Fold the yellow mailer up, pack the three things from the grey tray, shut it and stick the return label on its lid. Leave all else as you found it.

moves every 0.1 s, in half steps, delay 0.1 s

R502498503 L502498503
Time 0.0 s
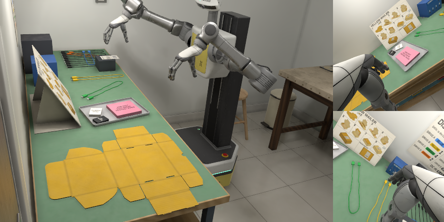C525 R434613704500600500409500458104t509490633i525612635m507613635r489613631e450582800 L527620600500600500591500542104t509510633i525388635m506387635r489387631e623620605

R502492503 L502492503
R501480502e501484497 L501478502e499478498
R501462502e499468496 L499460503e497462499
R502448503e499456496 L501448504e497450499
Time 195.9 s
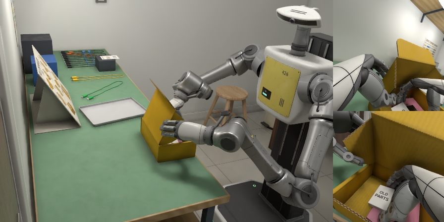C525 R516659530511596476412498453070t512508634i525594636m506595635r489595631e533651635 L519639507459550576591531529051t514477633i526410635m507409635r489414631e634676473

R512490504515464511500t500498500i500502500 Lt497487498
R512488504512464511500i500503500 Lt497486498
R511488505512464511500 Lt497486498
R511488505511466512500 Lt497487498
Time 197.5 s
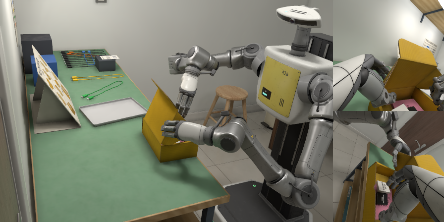C525 R528640553479598502487499401069t512509634i525594635m506594635r489595631e524624656 L519640507459550576591531528043t514475634i525417636m506415635r489418631e634676473

R462496609501494497500 Li500502500
R453496601499494498500 Lt500501500
R440496585497494499500
R422498556492494498500
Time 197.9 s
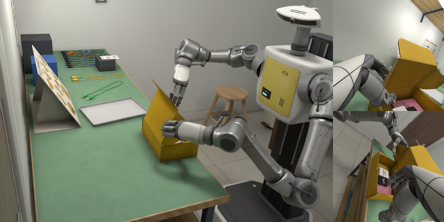C525 R520638574479598500492499400069t512509634i525594635m506594635r489595632e533619682 L519640507459550576591531528043t514476634i525417636m507416635r489418631e634676473

R403500519486494500500
R416502495486496500500
R458500492
R492500498498500501500 Lm500499500
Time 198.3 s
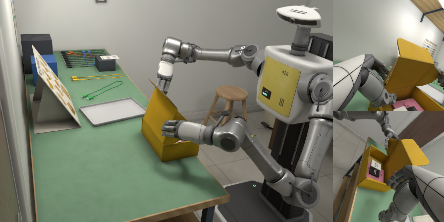C525 R503638580480597491497490401069t512509634i525594635m506594635r489594631e537619689 L519640507459551576591531528043t514476634i525417636m507416635r489418631e634676473

hold
R504498499
hold
R508496502 Lt500501500i500501500
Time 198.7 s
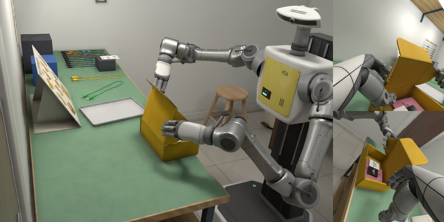C525 R501639580479597490497490401069t512509634i525594635m506594635r489594631e537619689 L519640507459550576591531528044t514476634i525418636m507415635r489418631e634676473

R536488517500498500500 Lt499504501i500498500m500498500r500497500
R564480529500494500500 L505498494t498510500i500493500m500494500r500492500
R559474518500484500500 L524496461t498514500i500489500m500492500r500488500
R535472498499472498500 L542496424m500493500
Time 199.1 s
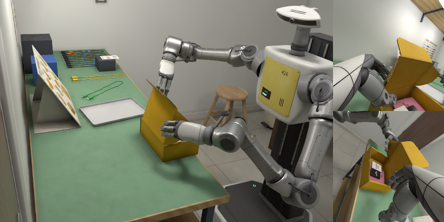C525 R508637583479597490499490401069t512509634i525594635m506594635r489594632e540617693 L519640507459550576591531528050t513480634i525415636m507413635r489415631e634676473

R512472479499466496500 L550496411494506502500
R502472472499466496500 L550494424488512504500
R498474472499466496500 L542488459480518506500
R499474474499466498500 L534482489476524507500
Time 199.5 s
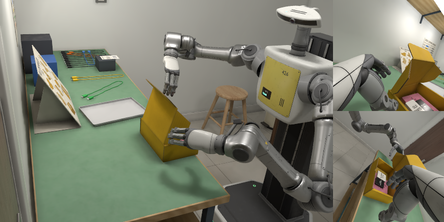C525 R512631580483597485520489403069t512509634i525594635m506594635r489594632e537615690 L528639491461553575591533523069t512491634i525407636m507406635r489406631e645670462

R498474477499464498500 L525480507472526509500
R499474474498466497500 L522480514472526509500e487468478
R499472474498466497500 L521482517472526509500
R500474476499468498500 L520482518472526509500
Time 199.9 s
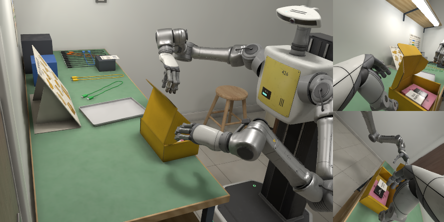C525 R512626575489598481544487411069t512509634i525594635m506594635r489594632e531614680 L534636491470565570591541500069t512491634i525407636m507406635r489406631e646662455

R500484486499480498500 L520484518472526509500
R501494494 L520482518472526509500
R503498501500500500500 L521480520471526508500
L519480521471526508500
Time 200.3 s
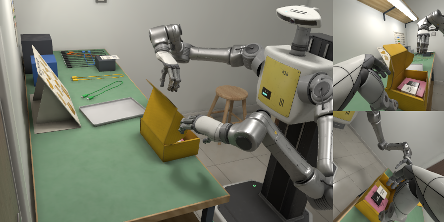C525 R511623571494597478557486419069t512509634i525594635m506594635r489594632e528614673 L538634494477576561586545475069t512491634i525407636m507406635r489406631e644656451

R501498502 L518482519472526509500
L515484521472526509500
L513482522472526509500
L512482524472526509500
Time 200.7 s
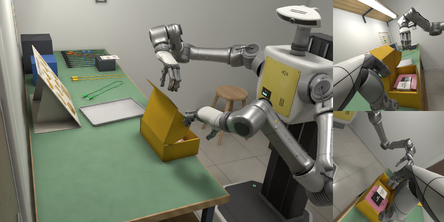C525 R511623571494597479557486419069t512509634i525594635m506594635r489594632e528614673 L542631497482586547576543451069t512491634i525407636m507406635r489406631e639649448

L508482526472526509500
L507482527472526509500
L505482528472526509500
L503484529472526509500
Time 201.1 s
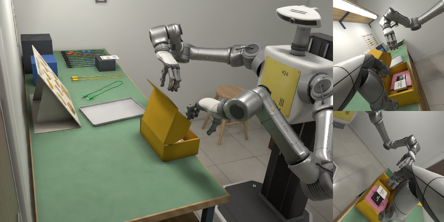C525 R511623571493597479557486419069t512509634i525594635m506594635r489594632e528614673 L543628502483593532562536430069t512491634i525407636m507406635r489406631e633642446

L502484530472526509500
L502482530472526509500
L502482530472526509500
L501484526474524508500
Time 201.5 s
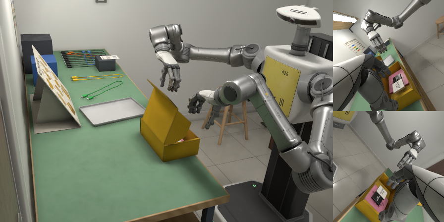C525 R511623571493597479557486419069t512509634i525594635m506594635r489594632e528614673 L543625507481597516545523414069t512491634i525407636m507406635r489406631e624634446

L501488516483514504500
hold
hold
hold
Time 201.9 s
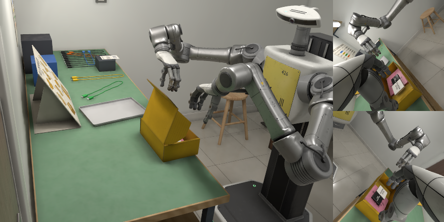C525 R511623571494597479557486419069t512509634i525594635m506594635r489594632e528614673 L543623510479598506534513407069t512491634i525407636m507406635r489406631e619629447

hold
hold
L503500501
hold
hold
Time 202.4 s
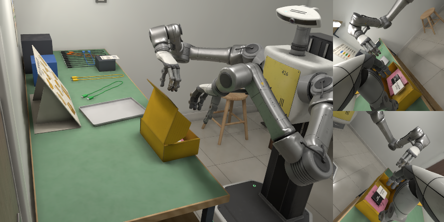C525 R511623571494597479557486419069t512509634i525594635m506594635r489594632e528614673 L543623510479598506535513407069t512491634i525407636m507406635r489406631e619629447

hold
R487510492492498513500 L496510498495502513500
R471522483484494526500 L489522495490504524500
R465528481480492534500 L487528495489504530500
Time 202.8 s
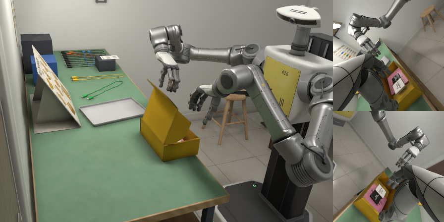C525 R509625570488596475558486420069t512509634i525594635m506594635r489594632e528614673 L542625510474596504533513407069t512491634i525407636m507406635r489406631e620630447

R462526480478494532500 L485526493489504530500
R457518474479492529500 L481526494487502531500e515544511
R455510470483490524500 L474522494488498528500
R471504479489492515500 L459512494492490520500
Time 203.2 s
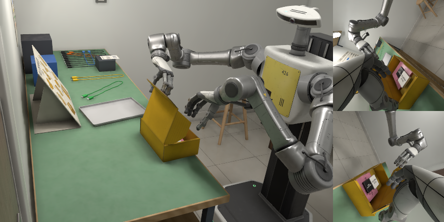C525 R500629564471587460566488426069t512509634i525594635m506594635r489594632e529622673 L537630508454589497529512405069t512491634i525407636m507406635r489406631e624638448

R490500492 L453500496497486514500
R501498502499500503500 L468494500500490507500
hold
hold
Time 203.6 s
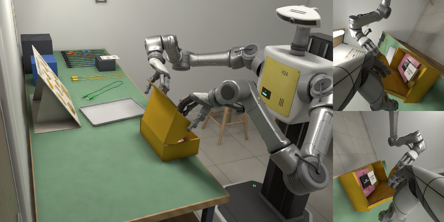C525 R497629562468584457568489428069t512509634i525594635m506594635r489594632e529624670 L529631507448585492534512407069t512491634i525407636m507406635r489406631e622641451

L503498501
R502498499500502500500t500502500i500498500m500498500r500498500e498492501 L501500502t500497500i500501500m500502500r500502500
R501502494499510498500t501505500i500495500m500495500r500495500e501502502 L496504505t501494500i500504500m500505500r500505500
R504506488496518498500i500495500 L490506507
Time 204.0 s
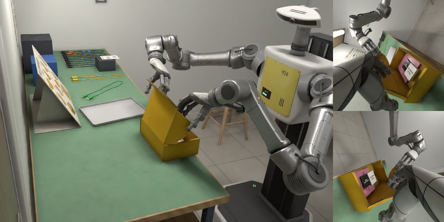C525 R496629562467584457567489427067t512509634i525593635m506593635r489593631e529623671 L529631507448585492534512407067t512490634i525407636m507407635r489407631e621641451

R506504484498514497500t501505500i500495500m500495500r500495500 L484502509499500498500t501495500i500504500m500505500r500505500
R506498484502506496500t501504500i500495500m500495500r500495500 L482496510499498496500t501496500i500504500m500505500r500505500
R505498487505504497500t501504500i500495500m500495500r500495500 L490494507501498494500t501496500i500505500m500505500r500505500
R509500492504508495500t501504500i500495500m500495500r500495500 L497496502501498494500t501497500i500505500m500505500r500505500
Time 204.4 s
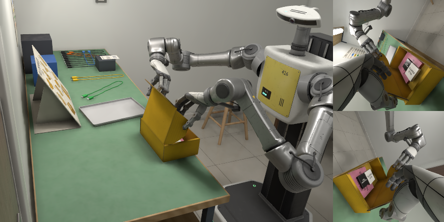C525 R497630559466585460561487421055t513515634i525586635m506586635r489587631e529624670 L525631509450586491535511407055t513484634i525413636m507414635r489414631e618641453

R511500495505508494500t501504500i500495500m500495500r500495500 L499498503500498493500t500502500i500505500m500505500r500505500
R509498496507504495500i500495500m500495500r500495500 L499498506500498493500i500506500m500505500r500505500
R509500496506502498500t501504500i500495500m500495500r500495500 L500498507i500506500m500505500r500505500
R512500496504502499500t501504500i500495500m501495500r500495500 L502500506501500497500i500506500m500505500r500505500
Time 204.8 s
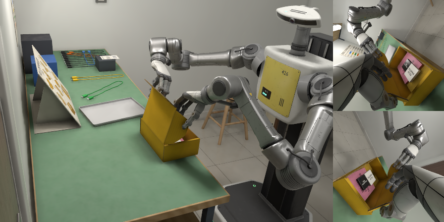C525 R498631558468588465557489418045t513519634i525580635m506580635r489581632e528623668 L525631509454588491537510408050t513485634i525419636m507420635r489420631e616639453

R512500496504502499500t500499500i500495500m501495500r500495500 L505500507499500496500i500506500m500505500r500505500
R511500495504502499500i500495500m500495500r500495500 L503498508498498497500t500499500i500506500m500505500r500505500
R510500493504502499500i500495500m500495500r500495500 L500498507i500507500m500505500r500505500
R508500494i500495500m500495500r500495500 L500500507499498498500i500507500m500505500r500505500
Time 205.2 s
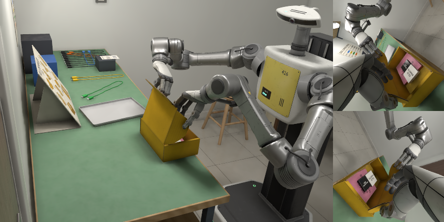C525 R500631557467589469555491417039t513518634i525574635m507573635r489574632e527622667 L525632511456589490538508408044t513486634i525427636m506426635r489426631e614638453

R507500495503502501500t500501500i500495500m500495500r500495500 L501500504498498497500i500507500m500505500r500505500
R507500495504502502500i500495500m500495500r500495500 L499500506498498497500i500507500m500505500r500505500
Ri500495500m500495500r500494500 L499498506498500497500i500507500m500505500r500505500
R504498495504500499500i500495500m500495500r500494500 L499498503i500507499m500505500r500505500
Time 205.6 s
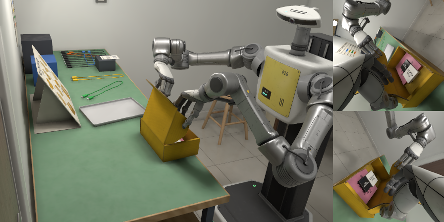C525 R501632556467590471554493416034t513517634i525567635m507567635r489568632e527622666 L525632512458590488539506408036t513486634i525436636m506432635r489433631e613637454

R504498495i500495500m500495500r500494500 L499498503499500498500i500507499m500505500r500505500
R501498494i500495500m500495500r500494500 L498498501499498498500i500506500m500505500r500505500
Ri500495500m500495500r500494500 L498498501m500505500r500506500
R500498500i500494500m500495500r500494500 L500498500m500505500r500506500
